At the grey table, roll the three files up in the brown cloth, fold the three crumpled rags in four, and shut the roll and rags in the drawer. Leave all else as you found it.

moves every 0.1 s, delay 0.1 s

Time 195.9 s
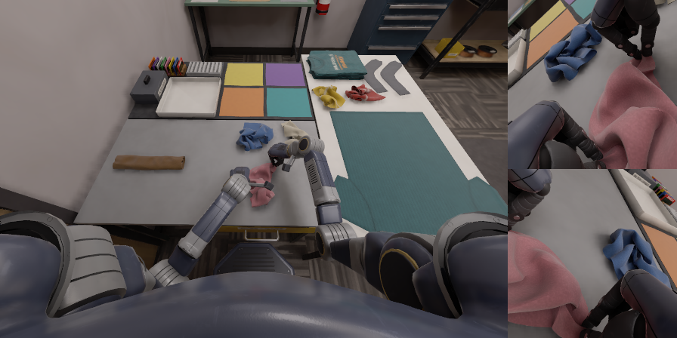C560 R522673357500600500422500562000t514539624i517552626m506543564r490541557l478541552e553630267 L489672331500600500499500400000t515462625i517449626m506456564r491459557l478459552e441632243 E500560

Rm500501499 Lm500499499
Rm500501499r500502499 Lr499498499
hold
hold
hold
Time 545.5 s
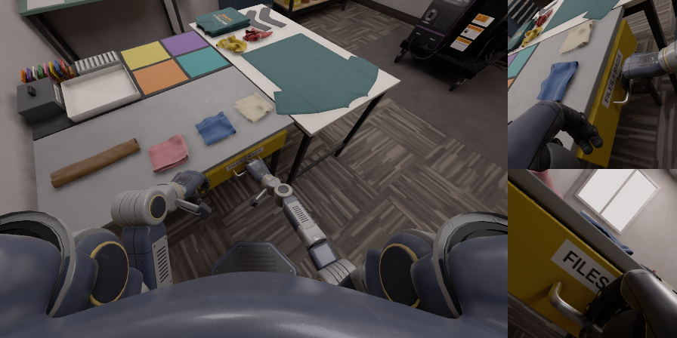C560 R492679351468582547452443567000t515540624i522554625m504554625r487557622l472555609e552632242 L456632303500600500477500403025t515473624i524434625m507433625r490460566l478460559e452626216 E500560

R504498494
R504498495
R504498495
R504498494499501502500
R505498494
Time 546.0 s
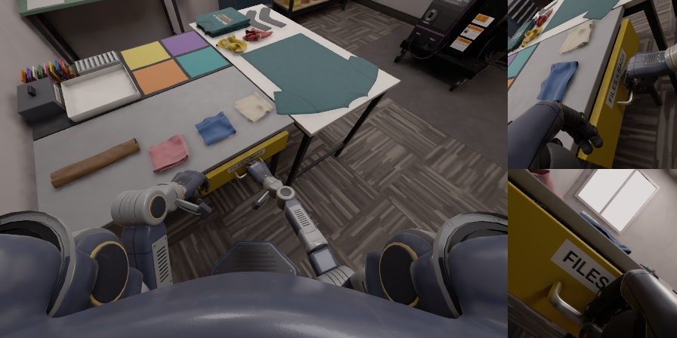C560 R493679348468582547452443567000t515540624i522554625m504554625r487557622l472555609e551632238 L456632303500600500477500403025t515473624i524434625m507433625r490460566l478460559e452626217 E500560

R505498494
R504498495
R504498495
hold
hold
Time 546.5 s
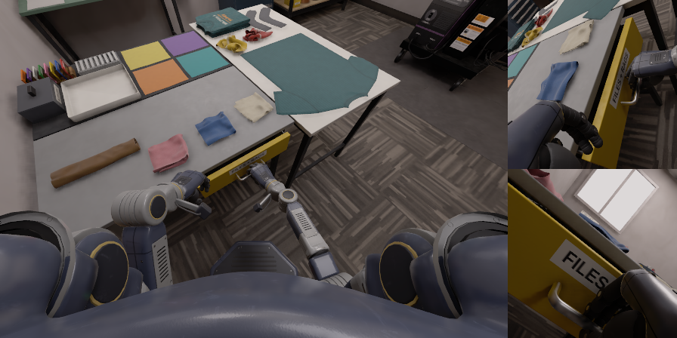C560 R495679346467582547453443567000t515540624i522554625m504554625r487557622l472555609e549632235 L456632303500600500477500403025t515473624i524434625m507433625r490460566l478460559e452626217 E500560

hold
R503498496t503528487l501497499
R506498492
R509498488
R511498485e488496482
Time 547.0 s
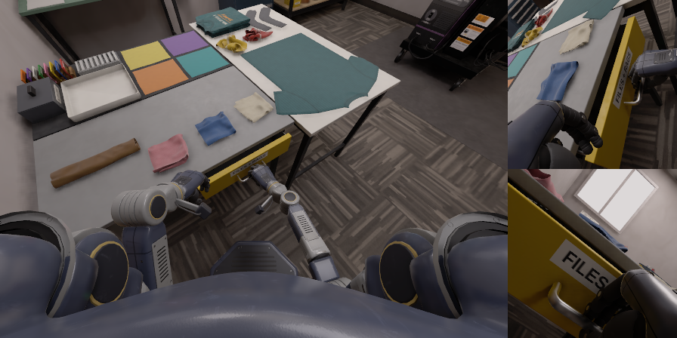C560 R497679343467582547453443567000t515540624i522554625m504554625r487557622l473555609e549631233 L456632303500600500477500403025t515473624i524434625m507433625r490460566l478460559e452626216 E500560

R512498483
R512498483
R512498484
R512498484
R512498484
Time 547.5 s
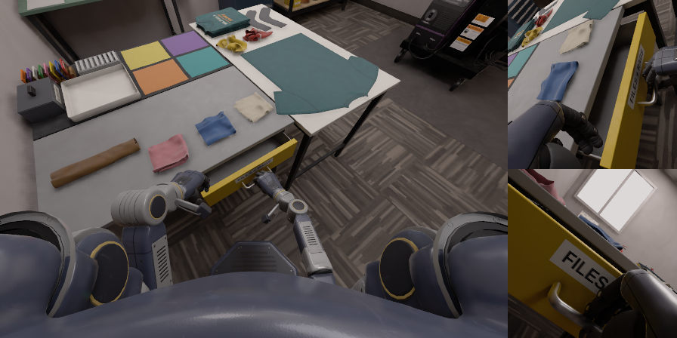C560 R502678335467582547453443567000t515540624i522554625m504554625r487557622l473555609e543629223 L456631303500600500477500403025t515473624i524434625m507433625r490460566l478460559e452626217 E500560

R512498484
R513498484
R513498483
R513498483
R512498484
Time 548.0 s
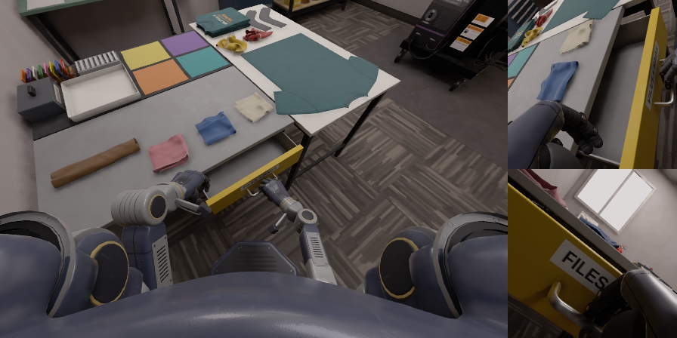C560 R509678326467582547453443567000t516540624i522554625m504554625r487557622l473555609e539625216 L456631303500600500477500403025t515473624i524434625m507433625r490460566l478460559e452626217 E500560

R512498484
R512498484
R512498484
R512498485
R510498487
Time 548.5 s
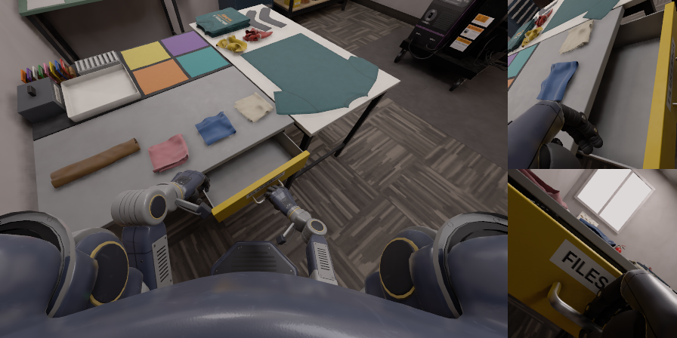C560 R514678318467582547453443567000t516540624i522554625m504554625r487557622l473555609e535621210 L456631303500600500477500403025t515473624i524434625m507433625r490460566l478460559e452626217 E500560

R508498491
R505498495
hold
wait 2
R503498498
R504498496
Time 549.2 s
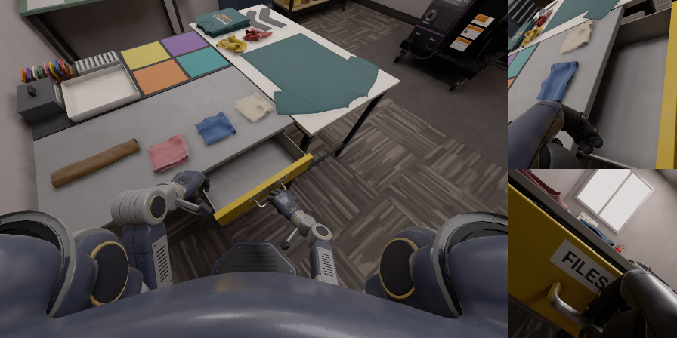C560 R516678314467582547453443567000t516540624i522554625m504554625r487557622l473555609e534620207 L456631303500600500477500403025t515473624i524434625m507433625r490460566l478460559e452626217 E500560

R505498495
R505498495
R505498495
R505498495
R505498495m500493496r501496499l499497499
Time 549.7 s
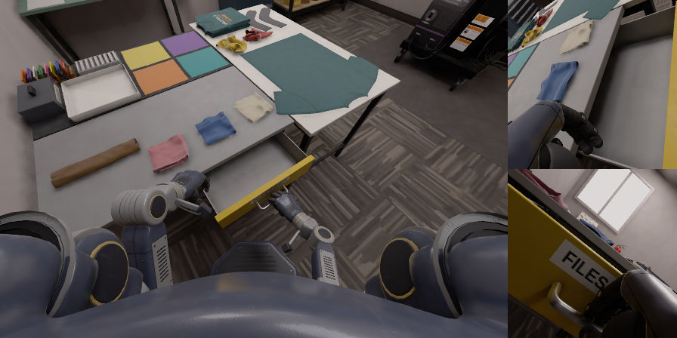C560 R518678312467582547453443567000t516540624i522554625m504554625r487557622l473555609e533619206 L456631303500600500477500403025t515473624i524434625m507433625r490460566l478460559e452626217 E500560

R505498495
R505498495
R505498495
R505498495
R505498495
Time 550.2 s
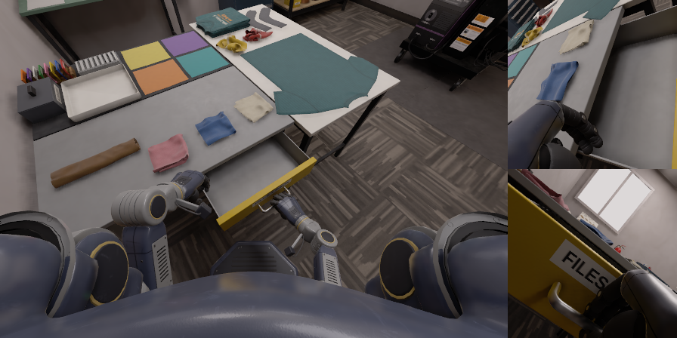C560 R520678309467582547453443567000t516540624i522554625m504554625r488557622l472555609e533618205 L456631303500600500477500403025t515473624i524434625m507433625r490460566l478460559e452626217 E500560

R505498495
R505498495
R505498495e503498496
R505498495e504498496
R505498496
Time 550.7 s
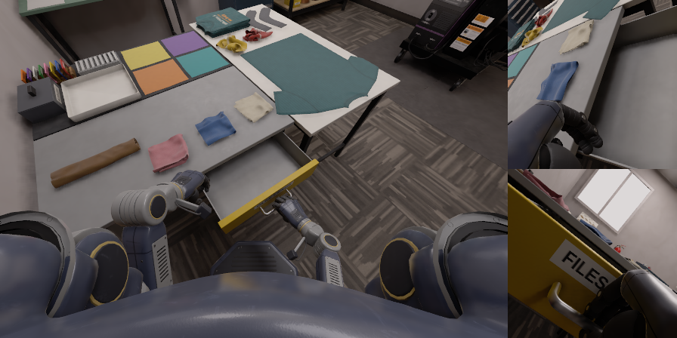C560 R522678307467582547453443567000t516540624i522554625m504554625r488557622l472555609e533617203 L456631303500600500477500403025t515473624i524434625m507433625r490460566l478460559e452626217 E500560

R505498496
R505498495
R505498495
R505498495
R505498495
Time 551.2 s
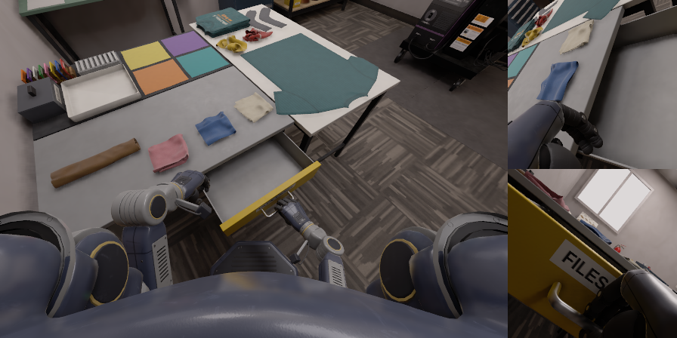C560 R523678304467582547453443567000t516540624i522554625m504554625r488557622l472555609e533616202 L456631303500600500477500403025t515473624i524434625m507433625r490460566l478460559e452626217 E500560

R505498495
R505498496
R505498496
R505498495
R506498495e504498495
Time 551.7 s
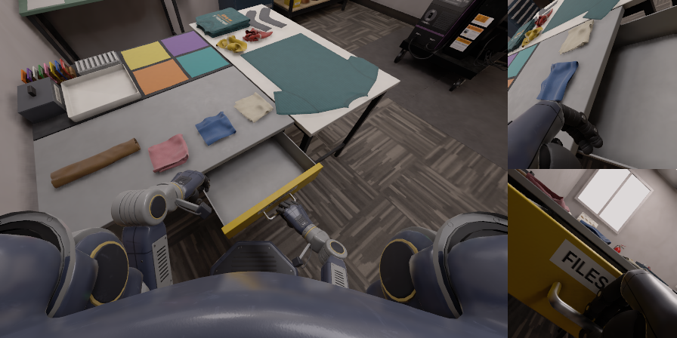C560 R525678302467582547453443567000t516540624i522554625m504554625r488557622l472555609e532615201 L456631303500600500477500403025t515473624i524434625m507433625r490460566l478460559e452626217 E500560

R505498495e506498495
R505498496e503498497
R505498495
R505498495
R505498495
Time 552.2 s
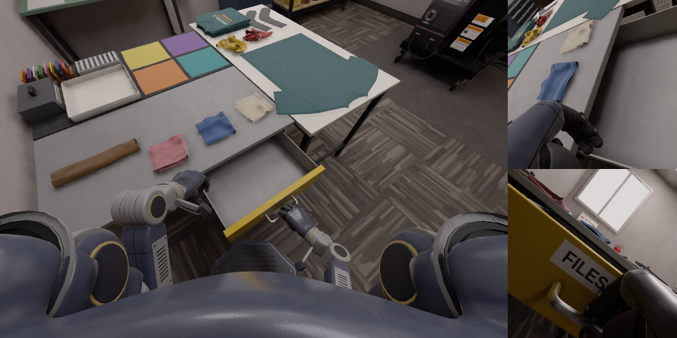C560 R527678299467582547453443567000t516540624i522554625m504554625r488557622l472555609e534614199 L456631303500600500477500403025t515473624i524434625m507433625r490460566l478460559e452626217 E500560

R505498496
R505498495t502527487r500495498l500496499
R505498495
R505498495
R505498496
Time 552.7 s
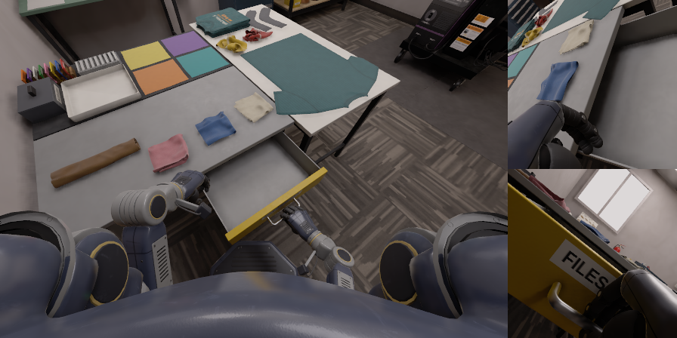C560 R529678296467582547453443567000t516540624i522554625m504554625r488557622l472555609e533613198 L456631303500600500477500403025t515473624i524434625m507433625r490460566l478460559e452626217 E500560

R505498496
R506498495
R506498495
R505498496
R505499496
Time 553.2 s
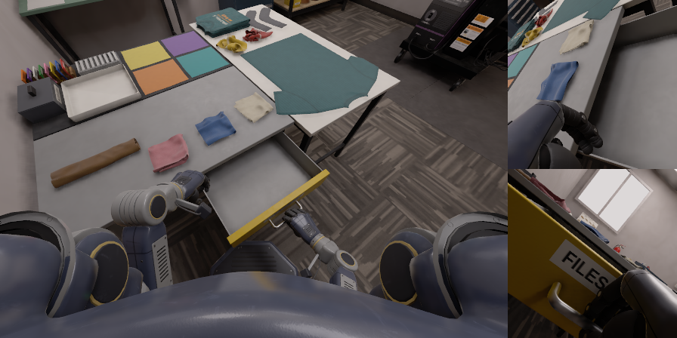C560 R531678294467582547453443567000t516540624i522554625m504554625r487556622l472555609e533612197 L456631303500600500477500403025t515473624i524434625m507433625r490460566l478460559e452626217 E500560

R506498495
R505498496
hold
hold
hold
R503498499
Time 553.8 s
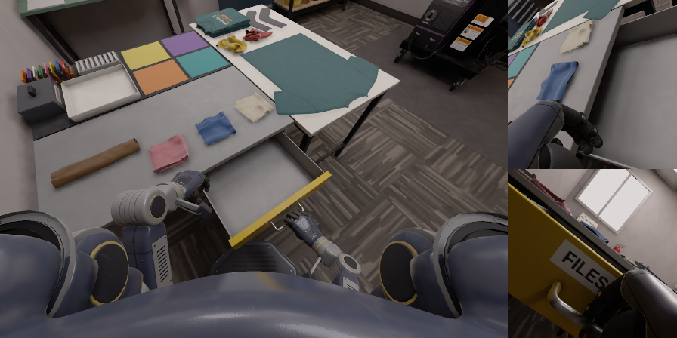C560 R532678292467582547453443567000t516540624i522554625m504554625r487556622l472555609e533611197 L456631303500600500477500403025t515473624i524434625m507433625r490460566l478460559e452626217 E500560

R504498497
R505498497
R505498497
R505498497
R505498497
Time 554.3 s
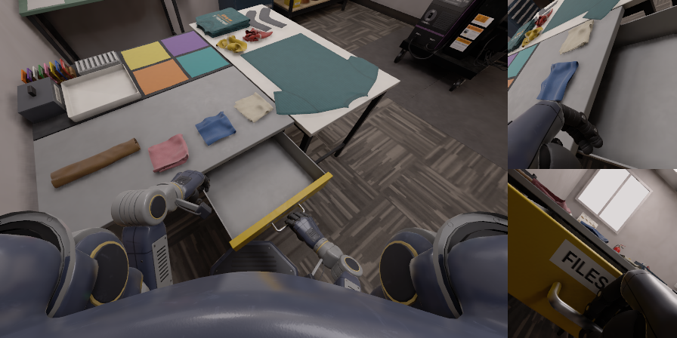C560 R533678291467582547453443567000t516540624i522554625m504554625r487556622l472555609e533611197 L456631303500600500477500403025t515473624i524434625m507433625r490460566l478460559e452626217 E500560

R505498497
R505498497
R505498497e505498496
R505498497e507497495
R505498497e504498497
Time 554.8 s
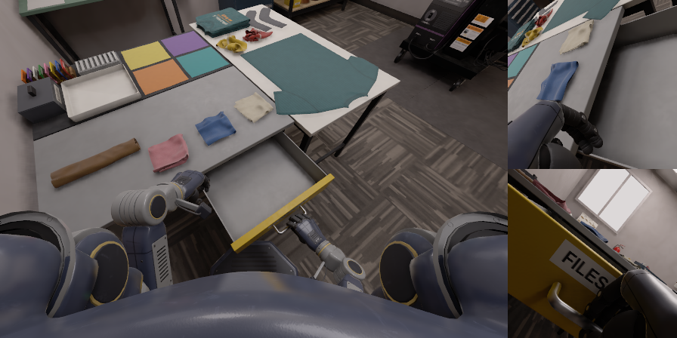C560 R534678289467582547453443567000t516540624i522554625m504554625r487556622l472555609e534610196 L456631303500600500477500403025t515473624i524434625m507433625r490460566l478460559e452626217 E500560

R505498497e501498498
R505498497
R505498497
R505498497
R505498497
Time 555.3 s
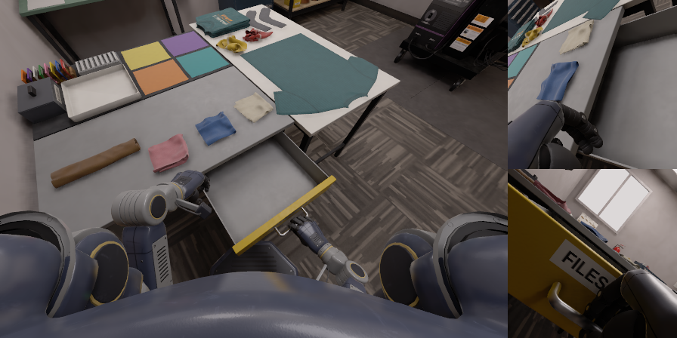C560 R536679287467582547453443567000t516540624i522554625m504554625r487556622l472555609e534610194 L456632303500600500477500403025t515473624i524434625m507433625r490460566l478460559e452626217 E500560

R505498497
R506498496
R501500500500500500500t501526488i498485493l500495499
R501499501500501500500
hold
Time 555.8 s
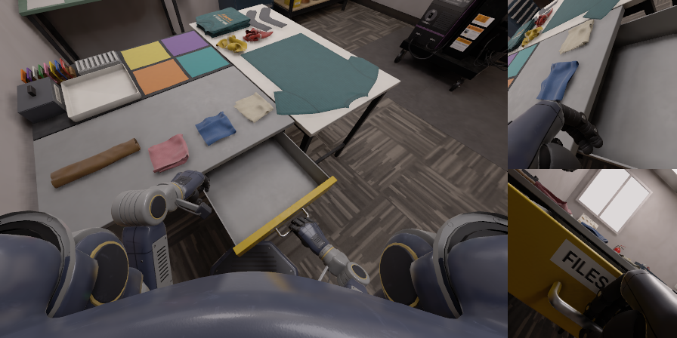C560 R536679286467582547452443566000t516540624i521554625m504554624r487556622l472555609e535610194 L456632303500600500477500403025t515473624i524434625m507433625r490460566l478460559e452626217 E500560

Ri499486494m501493496l501495498
hold
hold
R500500500500500500500
hold
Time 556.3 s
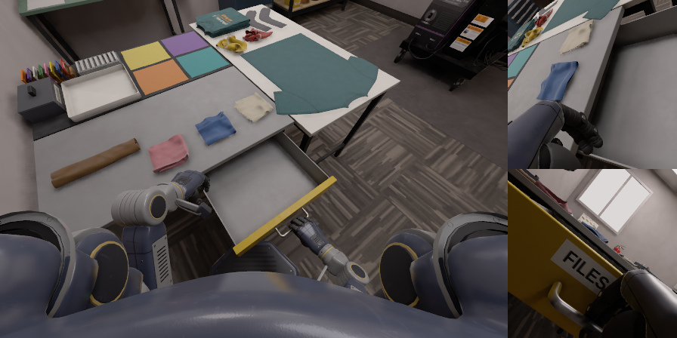C560 R536679286467582547452443566000t515540624i520554625m504554624r487556622l472555609e534609194 L456632303500600500477500403025t515473624i524434625m507433625r490460566l478460559e452626217 E500560

Ri500487494m500494497
hold
R500500500500500500500
hold
hold
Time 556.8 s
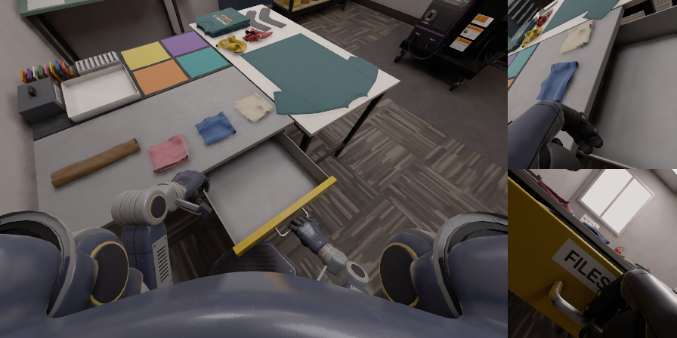C560 R536679286468582548450443565000t515540624i522553624m504553624r488556622l472554609e534609194 L456632303500600500477500403025t515473624i524434625m507433625r490460566l478460559e452626217 E500560

hold
Rt501525489r500497499l500497499
Rt500512496i499494498m500498499r500498500l500498500
Rt500499500i500501500m500501500r500501500l500501500
Rt500499500i500502500m500502500r500502500l500502500
Rt500498500i500503500m500503500r500503500l500502500
Rt500497500i500503500m500504500r500504500l499504500
Rt500491499i500509500m500509500r500509500l499510500
Rt500484500i500515501m500514501r500514500l500520500
Ri499513501m500513501r500512500l500514500
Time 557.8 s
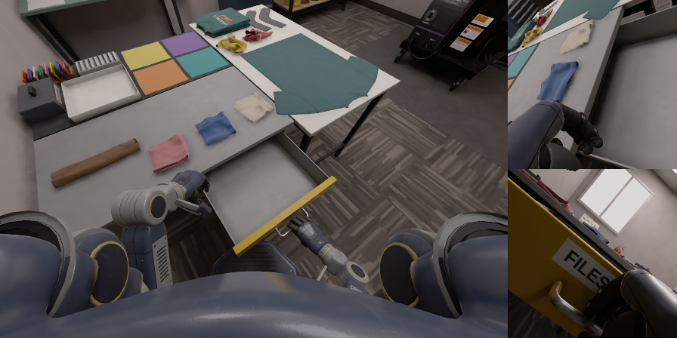C560 R536679286468582548451443566011t515534624i522559625m504560624r487562622l472560609e534609195 L456632303500600500477500403025t515473624i524434625m507433625r490460566l478460559e452626217 E500560

Rl501509500
hold
Rm500502500
Ri500501500
Rm500502500
hold
Rm500503501
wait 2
R501498500499501501500 L499500504
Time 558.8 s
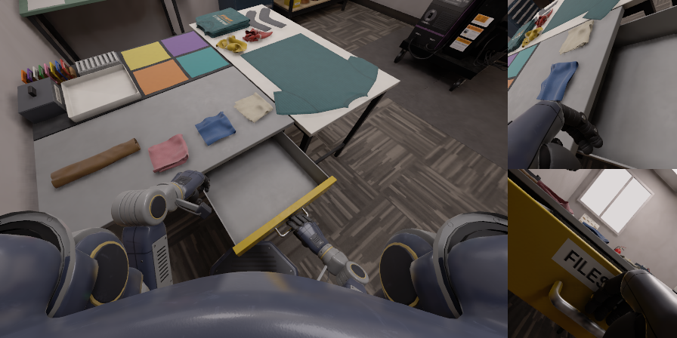C560 R536679286468582548451443566037t515520624i521573626m504572625r487574622l473576609e534609195 L456631303500600500477500403025t515473624i524434625m507433625r490460566l478460559e452626217 E500560

R503496500499502502500 L498499510500499500500
R503496500499502502500m500502500 L498498518
R502496499m500500499 L498498525500499500500
R501496498m500499500 L497497531500498500500
R501496497 L496497536500498500500
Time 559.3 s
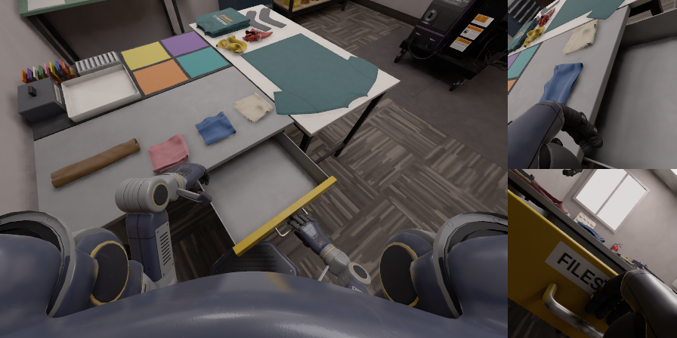C560 R537677286467582547454442568039t515520624i521573626m504575625r487574622l473576609e534609194 L455631311500600500478500402025t515473624i524434625m507433625r490460566l478460559e449630228 E500560

R502495498m500499500 L496497537500498500500
R502495498 L496496537500497500500
R501495498499500501500 L496496537
R501495498 L497496537501498500500
R501495498 L496496537501497500500
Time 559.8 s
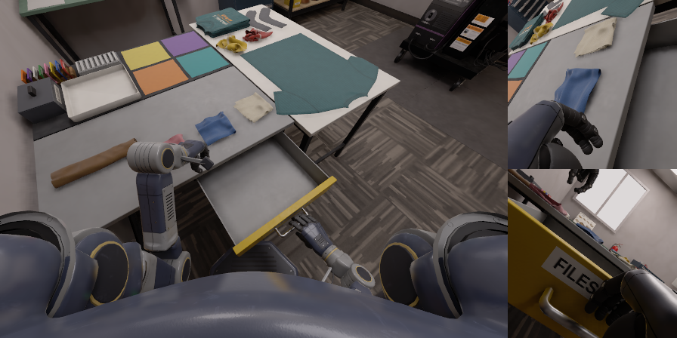C560 R537674285466582547455443568038t515520624i521573626m504573625r487574622l473576609e534607193 L453629331500600499482499402025t515473624i524434625m507433625r490460566l478460559e442632253 E500560

R502495498 L496496536
R502495497 L496496536501498500500
R501495497500501500500 L496496537501497500500
R501494498 L496496536
R502495498500500501500 L496496535501498500500
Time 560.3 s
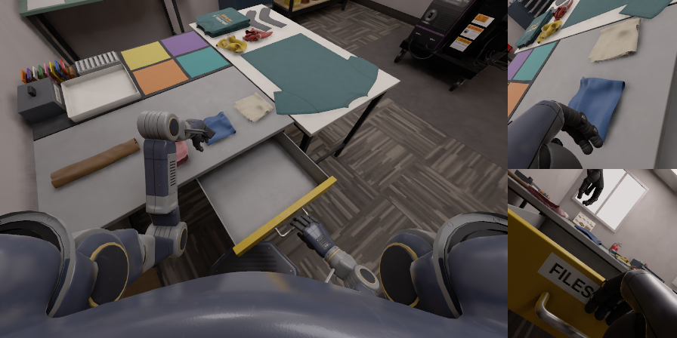C560 R538672284467582546455443569038t515520624i521573626m504573625r487574622l473576609e533606191 L451627352500600500487500401025t515473624i524434625m507433625r490460566l478460559e438628271 E500560

R502496497 L497497532500498500500
R501496498 L498497527500498500500
R500497498 L498497519
R500498498 L498498511501499500500
hold
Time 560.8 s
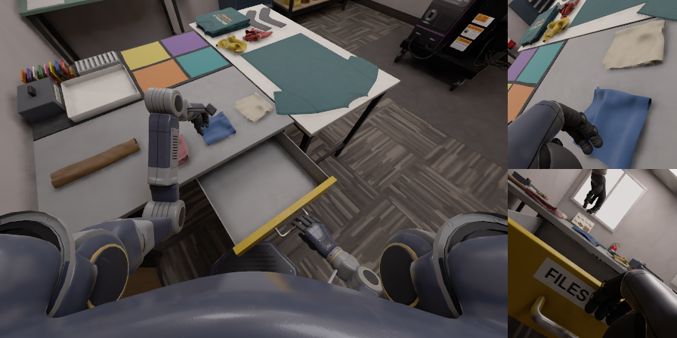C560 R539670283466582546456443569038t515520624i521573626m504573625r487574622l473576609e533605190 L450626369500600499490499400025t515473624i524434625m507433625r490460566l478460559e436622284 E500560

L500499500
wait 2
Li500499500
Lt500504501i500494502m500498501r500500501
Lt500516503i500484503m500488503r500502512l501502506
Lt500529501i498472501m499479503r498488541l501500526
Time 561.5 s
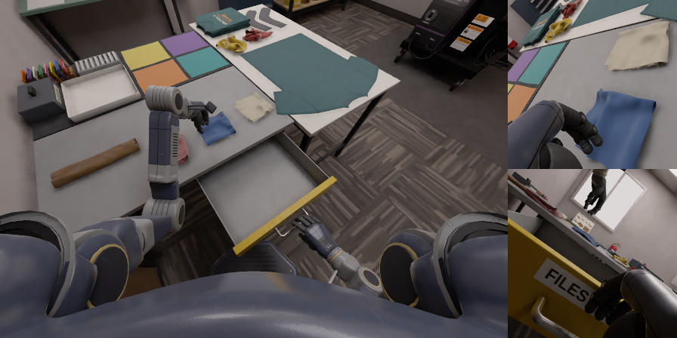C560 R539669283466582546456443569038t515520624i521573626m504573625r487574622l473576609e533605190 L450626370500600500491500400031t515476625i524429627m507431626r490460567l478461559e436622285 E500560

Lt500532498i497472498m498468500r497454553l497477545
Lt500523496i498481497m498475498r497437538l492441537
Li499490497m498484497r499449512l493439514
Lt500504499r501477499l497465497
Lr501491498l500488495
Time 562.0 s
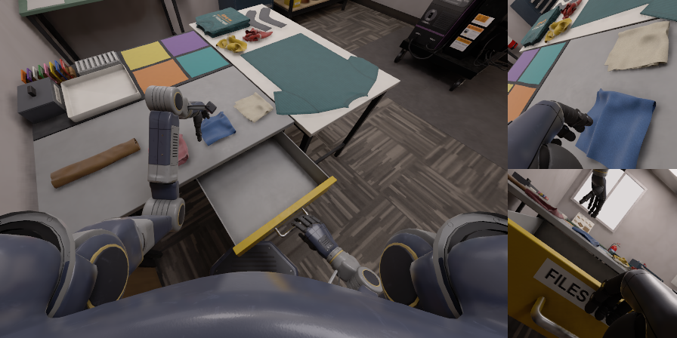C560 R539669283466582546456443569038t515520624i521573626m504573625r487574622l473576609e533605190 L450626370500600500491500400096t515512623i521397625m504395626r487398623l472403606e436622285 E500560

Ll500495497
Re507497496
Re512496494
hold
hold
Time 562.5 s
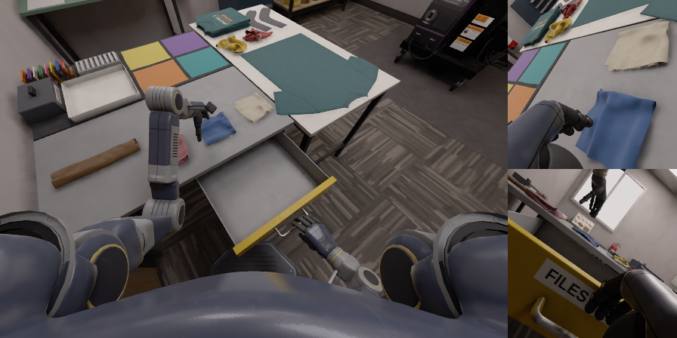C560 R539670283466582546456443569038t515520624i521573626m504573625r487574622l473576609e536604189 L450626370500600500491500400096t515512623i521398625m504394625r488393622l472398604e436622285 E500560

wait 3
B500500501
B500500502
B500501503
B500501503
B500501503
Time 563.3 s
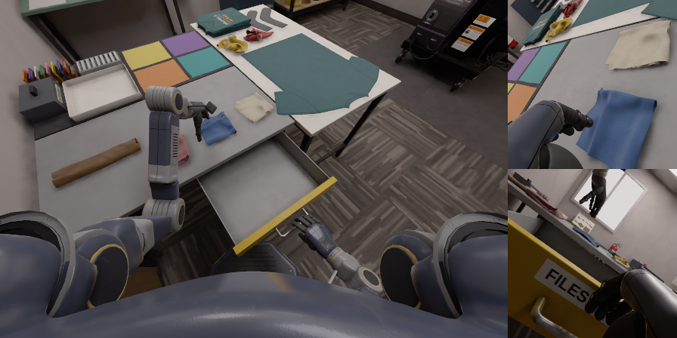C560 R539670283466582546456443569038t515520624i521573626m504573625r487574622l473576609e536604189 L449626370500600500491500400096t515512623i521398625m504394625r488393622l472399604e436622285 E500560

B501501504
B501501505
B500502505
B500502506
R500499499 B501502506
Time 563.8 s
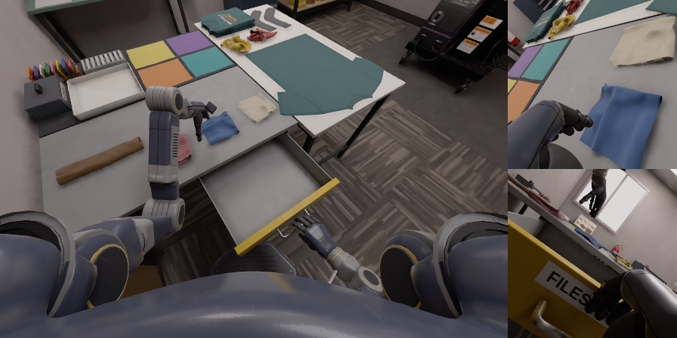C560 R539670283466582546456443569038t515520624i521573626m504573625r487574622l473576609e536604188 L449626370500600500491500400096t515512623i521398625m504394625r488393622l472399604e436622284 E500560

B501501507
B500502507
B500502507
B501502507
B501502508
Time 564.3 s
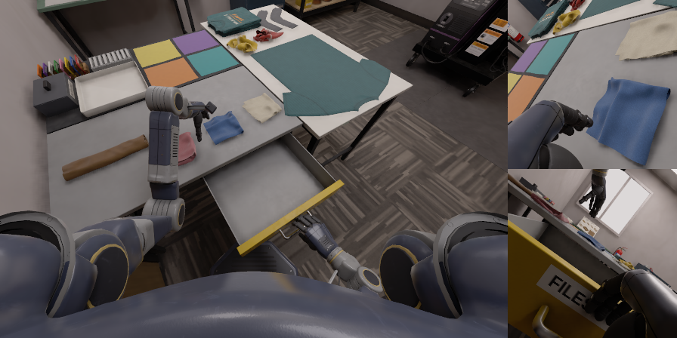C560 R539669283466582546456443569037t515520624i521573626m504571625r487574622l473576609e536604189 L449626370500600500491500400096t515512623i521398625m504394625r488393622l472399604e436622284 E500560

Rm500503501 B501502509
R499500500500500500500m500504501 L500500500 B501502509
R499500500 B501503509
Rm500505501 B500503509
B500502508
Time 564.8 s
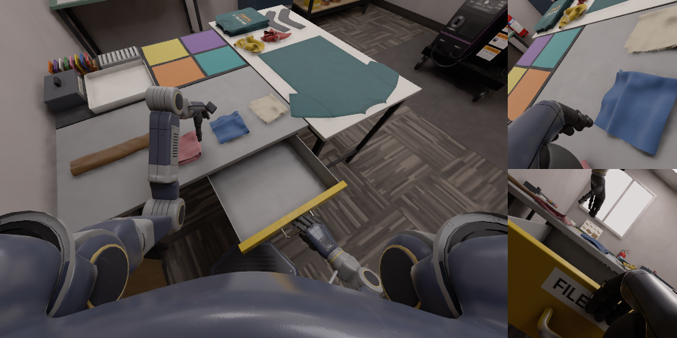C560 R539670283466582547456442569037t515520624i521573626m504571625r487574622l473576609e536604189 L449626370500600500491500400096t515512623i521398625m504394625r488393622l472399604e436622285 E500560

Rm500505501 B501502508
Rm500505501 B501502509
B501502509
B501502508
B501503508
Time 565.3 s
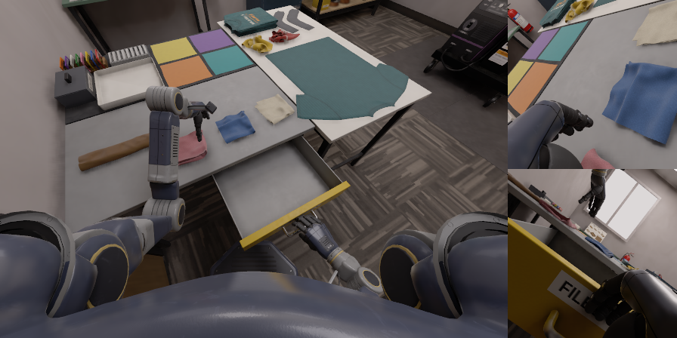C560 R539670283466582547456442569038t515520624i521573626m504573625r487574622l473576609e536604189 L450626370500600500491500400096t515512623i521398625m504394625r488393622l472399604e436622285 E500560

Rm501504501 B500503508
B500502508
B501502508
B501502507
B500502507
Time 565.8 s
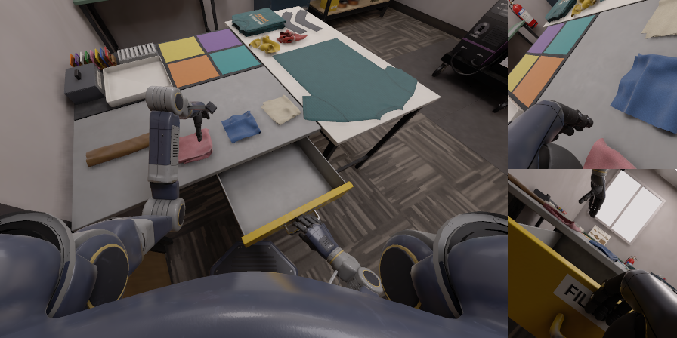C560 R539670283466582547456442569038t515520624i521573626m504573626r487574622l473576609e536604189 L450626370500600500491500400096t515512623i521398625m504394625r488393622l472399604e436622285 E500560

B500501506
Rm500503500 B501501506
B501501505
B500502505
Rm499503500 B500502504
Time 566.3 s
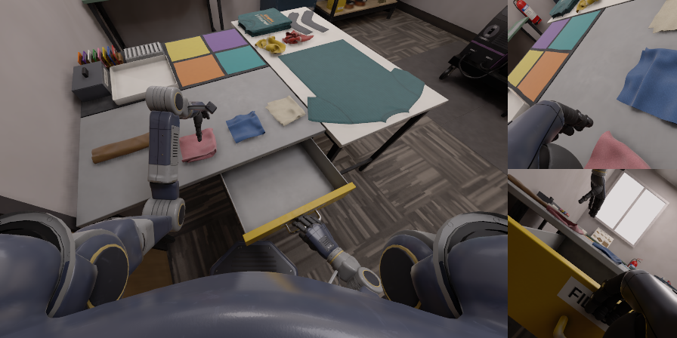C560 R539670283466582547456442569038t515520624i521573626m504573625r487574622l473576609e536604189 L450626370500600500491500400096t515512623i521398625m504394625r488393622l472399604e436622285 E500560

B500501504
B500500503
Rm500504501 B500500503
B501501502
hold
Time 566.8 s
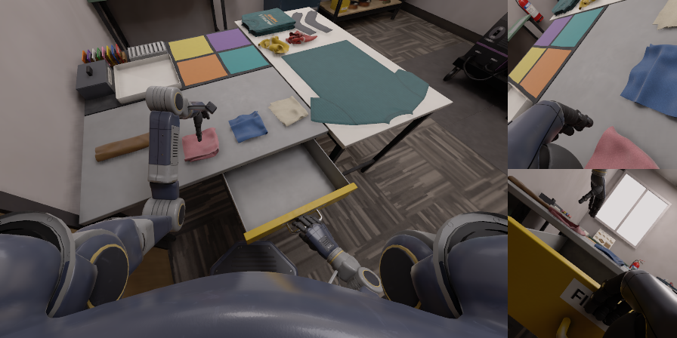C560 R539670283466582547456442569038t515520624i521573626m503573625r487574622l473576609e536604189 L450626370500600500491500400096t515512623i521398625m504394625r488393622l472399604e436622285 E500560

hold
Rm501503501 B500500501
B500501503
B500501505
B500502508
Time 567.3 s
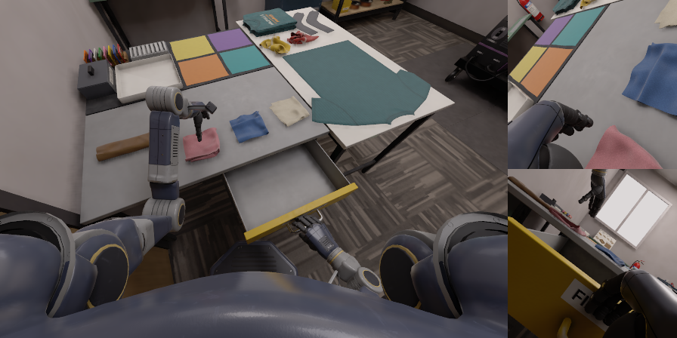C560 R539670283466582547456442569038t515520624i521573626m504573625r487574622l473576609e536604189 L449626370500600500491500400096t515512623i521398625m504394625r488393622l472399604e436622285 E500560

B501503510
B501503512
B501503514
B501504515
B501505515
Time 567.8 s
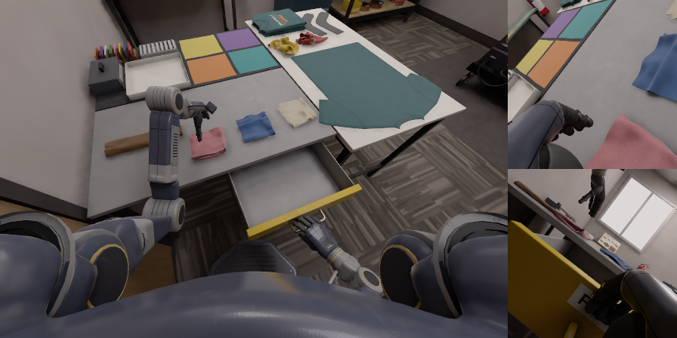C560 R539670283466582547456442569038t515520624i521573626m504573625r487574622l473576609e536604189 L450626370500600500491500400096t515512623i521398625m504394625r488393622l472399604e436622285 E500560

B501505516
B502504517
B502504516
Rr500501499 B501504515
Rm499502500 B501504513
